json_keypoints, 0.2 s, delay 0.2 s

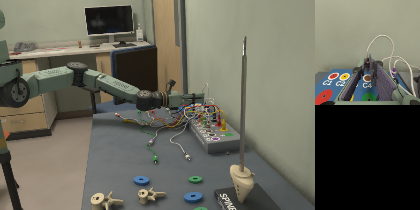R 962 112 857, 100 7 -7, 7 -100 1, 11. Base. Camera 608 -1082 1221, 13 94 -30, 99 -16 -6
{"arm": {"points": [842.2, 103.0, 865.3, 960.4, 127.3, 857.2, 962.7, 96.6, 857.4]}, "base": [0.0, 0.0, 0.000]}

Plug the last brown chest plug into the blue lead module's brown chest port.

{"arm": {"points": [842.7, 101.6, 853.8, 961.4, 120.4, 846.5, 962.9, 100.5, 846.6]}}
